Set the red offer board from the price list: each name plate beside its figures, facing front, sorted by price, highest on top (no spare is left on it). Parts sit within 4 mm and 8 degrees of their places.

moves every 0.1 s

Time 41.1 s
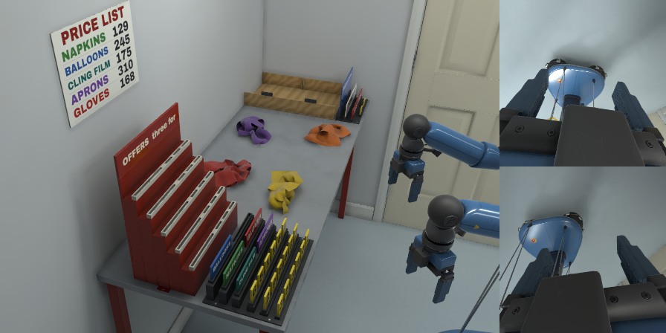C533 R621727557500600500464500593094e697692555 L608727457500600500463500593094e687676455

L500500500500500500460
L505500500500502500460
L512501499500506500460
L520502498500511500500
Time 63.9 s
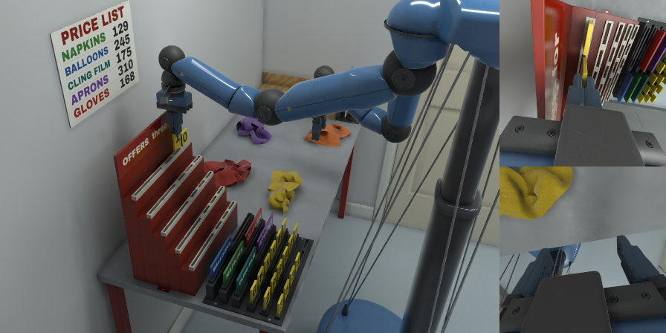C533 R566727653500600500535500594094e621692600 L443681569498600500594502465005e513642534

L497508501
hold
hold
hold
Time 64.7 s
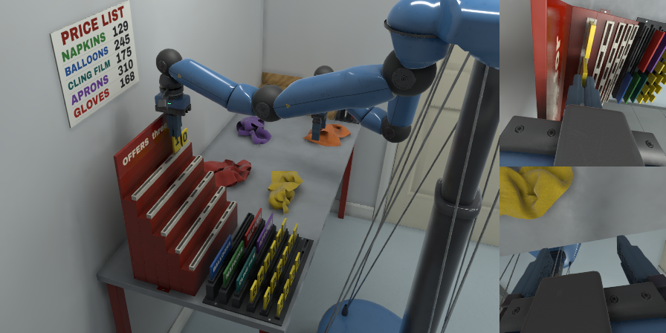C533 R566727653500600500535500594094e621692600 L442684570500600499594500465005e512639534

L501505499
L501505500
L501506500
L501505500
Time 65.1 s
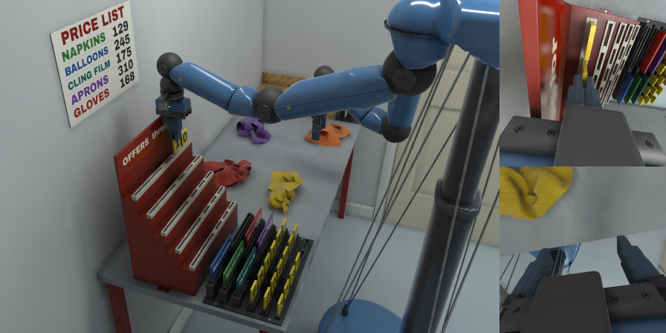C533 R566727653500600500535500594094e621692600 L442686569500600500594500465005e513640534

L500505500
L500505500
L501503500
L501502500
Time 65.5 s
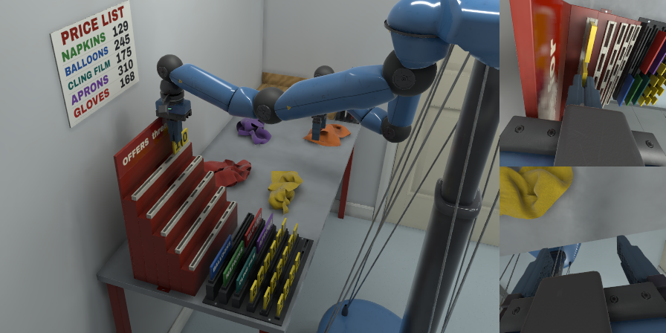C533 R566727653500600500535500594094e621692600 L442688569500600499594500465005e513641534

L501502500500500500500
hold
L500500500500500500500
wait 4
L500500500500500500513
hold
hold
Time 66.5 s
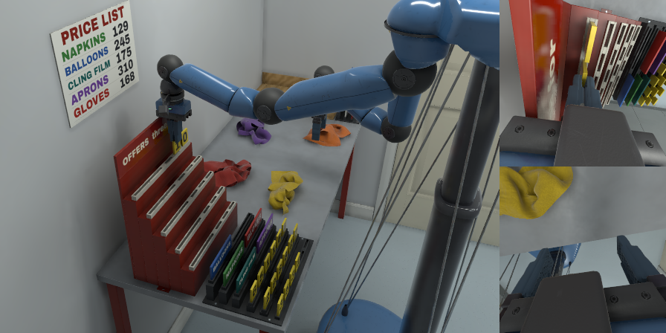C533 R566727653500600500535500594094e621692600 L442688569500600500594500465005e513641534

hold
hold
hold
L500497500
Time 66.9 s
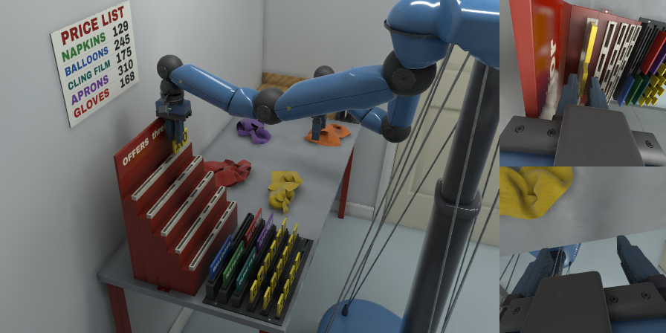C533 R566727653500600500535500594094e621692600 L442688569500600500594500465018e513641534

L501492500
L504488498501500503500
L510489493502500506500
L518495487503500509500
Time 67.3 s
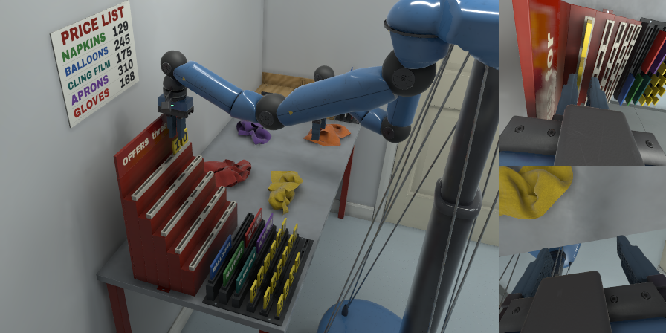C533 R566727653500600500535500594094e621692600 L444684568495600501594505465018e516647532

L523501483504500511500
L527506481505500512500
L532511478504500511500
L537517474503500509500
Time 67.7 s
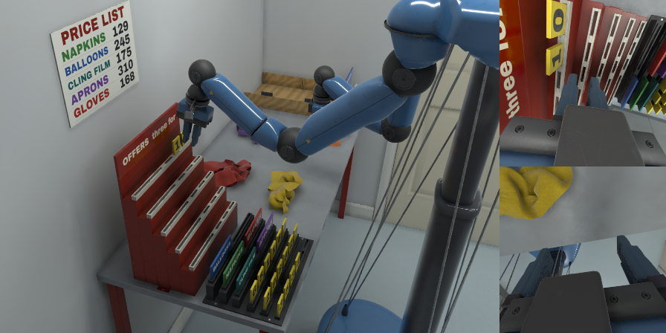C533 R566727653500600500535500594094e621692600 L456686560477597508591524467018e531668524

L539520472502500506500
L540522471501500504500
L540525471
L539526471500500498500
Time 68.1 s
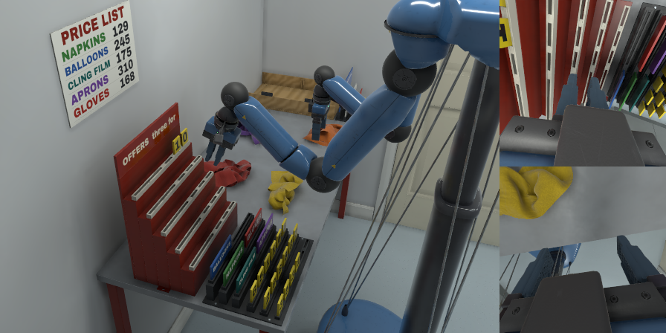C533 R566727653500600500535500594094e621692600 L473695548470595510589531467018e551683513

L539527471499500496500
L539528472498500495500
L539529472498500495500
L539530473498500494500
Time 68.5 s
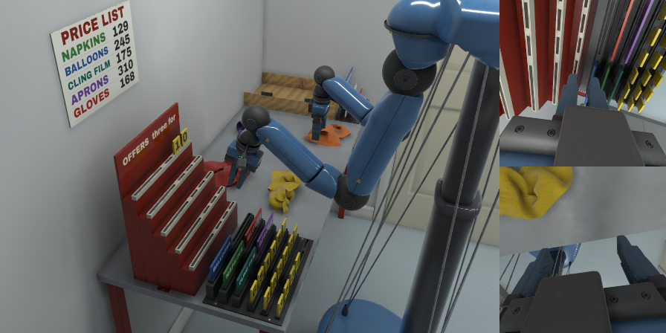C533 R566727653500600500535500594094e621692600 L491708535476597508591525467018e569690504

L539531473497500492500
L538532473496500491500
L537533473496500490500
L536534474497500490500
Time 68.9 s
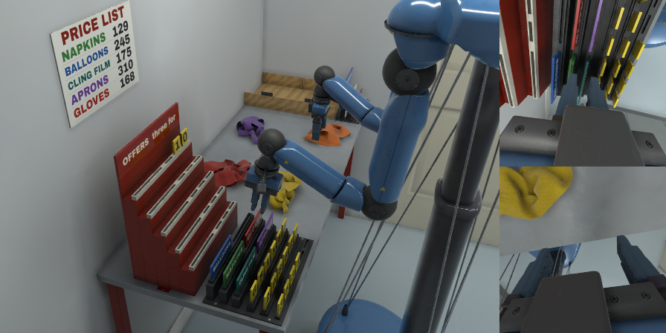C533 R566727653500600500535500594094e621692600 L508722523489599504593511466018e585692497

L535536475497500491500
L534537476497499493500
L532538478498499496500
L529540479
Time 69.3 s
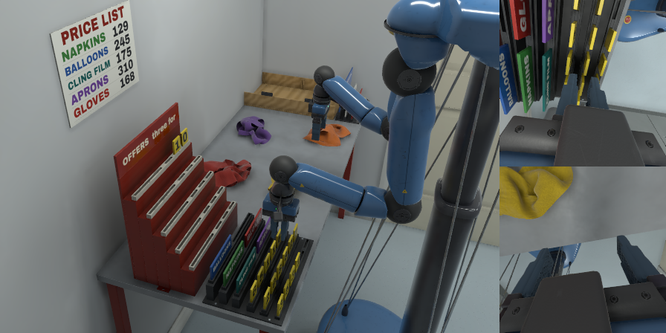C533 R566727653500600500535500594094e621692600 L522739513500600500594500466018e599691493

L525541482
L520541486
L512534491
L505523496
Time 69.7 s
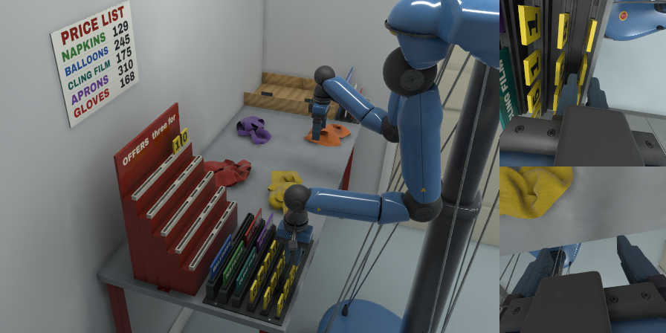C533 R566727653500600500535500594094e621692600 L531756506500600500594500466018e610689493

L501512499
hold
L500500500
hold
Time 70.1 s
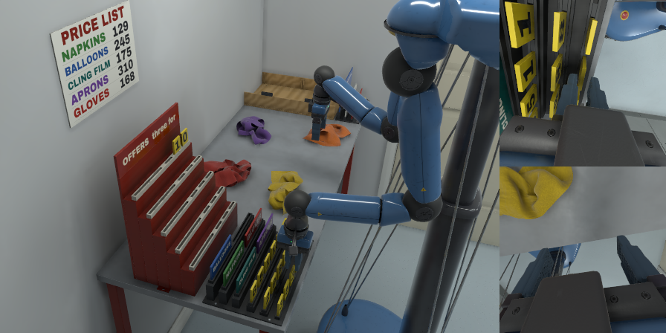C533 R566727653500600500535500594094e621692600 L532759506500600500594500466018e610689493

hold
L500505500
L499511500500501500500
L499511499
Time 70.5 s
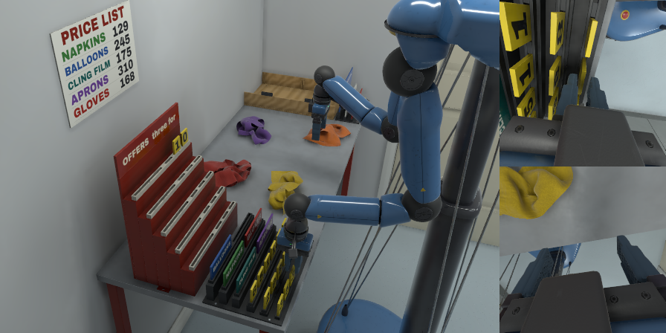C533 R566727653500600500535500594094e621692600 L531762506500600500594500465018e609689493

L500506499
hold
hold
L500500500500500500482
hold
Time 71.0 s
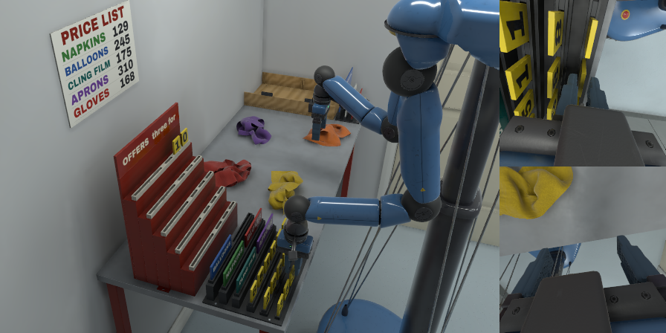C533 R566727653500600500535500594094e621692600 L532763506500600500594500465018e609689493

hold
hold
hold
hold
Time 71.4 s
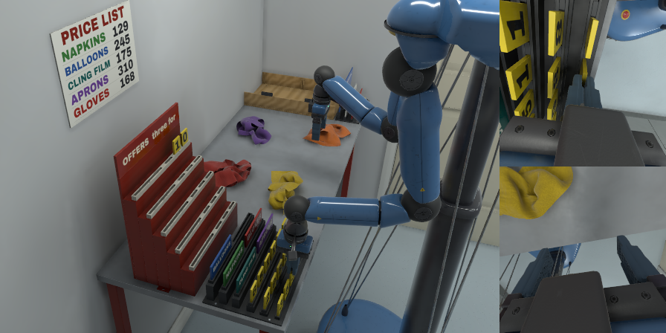C533 R566727653500600500535500594094e621692600 L531763506500600500594500465005e609689493

L500497500
L500491500
L499482501
L496468503
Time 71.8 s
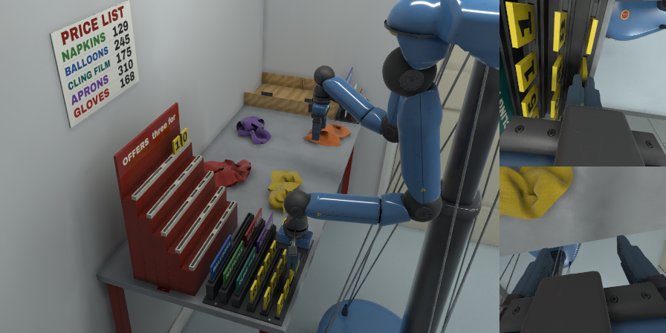C533 R566727653500600500535500594094e621692600 L531757506500600500594500465005e609689493

L491458505
L484454509
L478453512500500501500
L474454515502500504500
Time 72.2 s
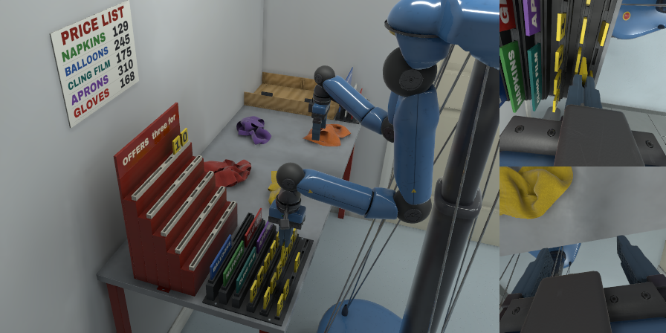C533 R566727653500600500535500594094e621692600 L525739510498600500594501465005e603690493

L471456516503500507500
L469458518503500509500
L467460519504500510500
L465461520504500510500
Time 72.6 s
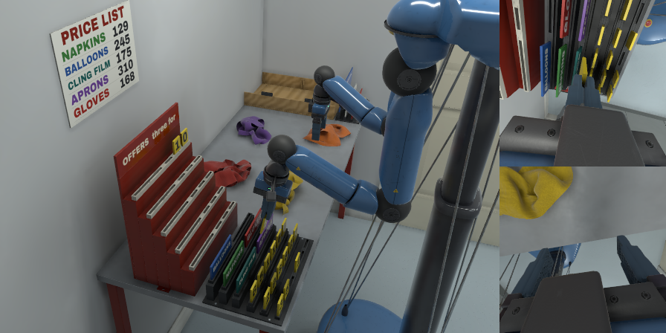C533 R566727653500600500535500594094e621692600 L511720517486599505593515466005e591692495

L463463521504500510500
L461464522504500510500
L460466522504500509500
L460468522503500508500
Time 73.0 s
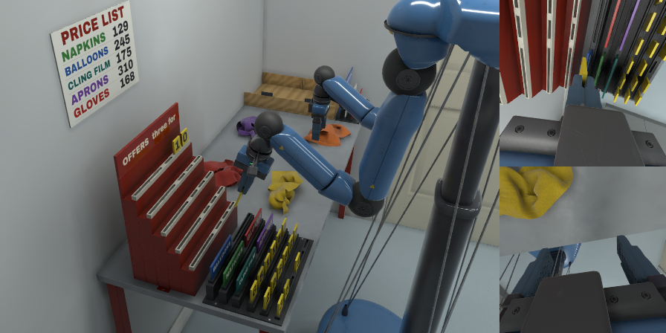C533 R566727653500600500535500594094e621692600 L492703528470595511589532467005e575691500

L460470522502500507500
L459471523502500505500
L458473523502500504500
L458475523
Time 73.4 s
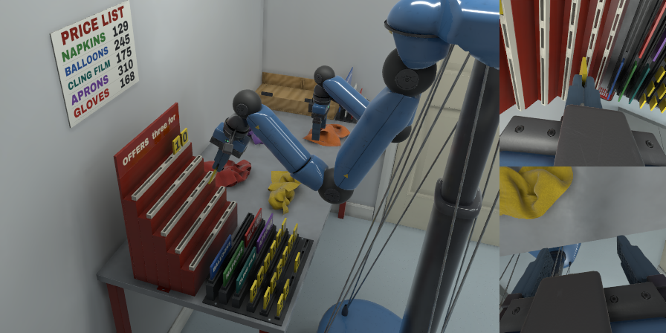C533 R566727653500600500535500594094e621692600 L476692537464592513587538468005e556686508

L457477523500500500500
L457479523499500497500
L458481522498500495500
L458485522497500492500
